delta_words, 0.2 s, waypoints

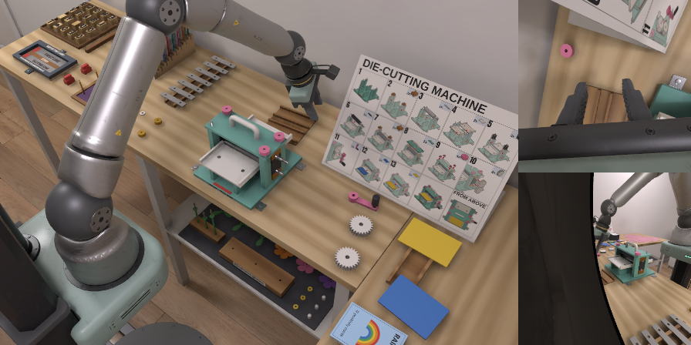R 106 861 995, 32 94 13, -27 23 -94, 41. Camera 981, -4 74 67, 100 5 0

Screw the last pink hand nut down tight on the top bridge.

R right 30 down 30 away 36 tipnear 7 ccw 22 tipright 7
